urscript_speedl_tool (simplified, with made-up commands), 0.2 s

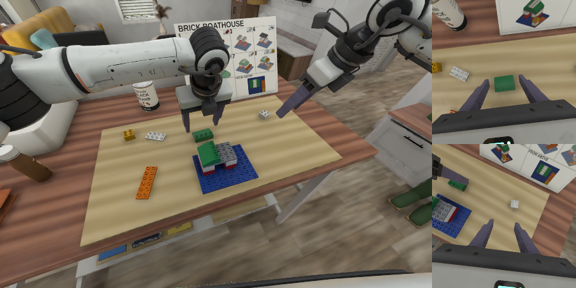R 216 282 392, -23 93 30, 80 0 60, 60. L -47 345 393, -13 94 33, 93 0 36, 84. Base. Camera 404, 0 75 66, 100 0 0

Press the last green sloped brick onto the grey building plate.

right: speedl(in_tool([-0.011, 0.052, 0.002, 0.03, -0.02, -0.08]), a=5)
right: rq_move(136)
left: speedl(in_tool([-0.001, 0.000, 0.006, 0.00, 0.00, 0.00]), a=5)
left: rq_move(87)
set_base([0.000, 0.000, 0.00])
